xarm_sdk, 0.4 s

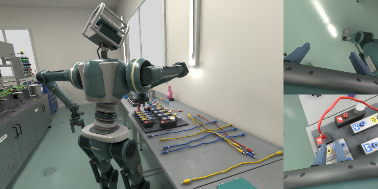R 407 -11 961, 51 32 -80, 55 -84 1, 23. L 88 404 791, 0 -2 -100, 0 -100 2, 110. Base. Camera -662 -595 1332, 86 46 -22, 46 -88 -6
right.set_servo_cartesian([406.8, -11.4, 961.2, 179.1, -37.1, 33.8])
right.set_gripper_position(180)
left.set_servo_cartesian([88.3, 404.1, 790.8, 179.1, 0.1, 0.1])
left.set_gripper_position(850)
base.move(0.0, 0.0, 0.0)

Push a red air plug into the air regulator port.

right.set_servo_cartesian([427.7, -114.0, 958.2, 179.8, -16.1, 48.6])
right.set_gripper_position(203)
left.set_servo_cartesian([88.5, 403.8, 790.6, 179.1, 0.1, 0.0])
base.move(0.1, 0.1, 0.0)
